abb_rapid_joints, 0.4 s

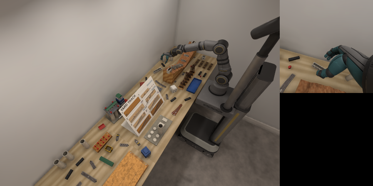R joints 4 17 7 98 -14 19 40, 603 39 222, 21 25 -94, 93 -36 11, 48, tips 13 9 105, 18 70 105, 4 70 105. Torso joints 573. Base. Camera 48 1057 1091, 44 -48 -76, -80 -60 -8
MoveAbsJ [3.8,16.7,7.3,98.5,-14.2,19.3,40.4], vmax, fine, tool0;
g_MoveTo 48.4;
Set_thumb [12.9,9.0,104.5];
Set_index [17.9,70.1,105.1];
Set_middle [3.8,69.9,105.1];
Set_torso [572.8];
Set_base [0.0,0.0,0.0];

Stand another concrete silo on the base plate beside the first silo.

MoveAbsJ [11.9,32.0,3.3,79.1,-9.2,21.2,39.6], vmax, fine, tool0;
g_MoveTo 48.7;
Set_thumb [13.0,8.8,104.5];
Set_index [17.9,69.5,105.1];
Set_middle [3.9,70.1,105.1];
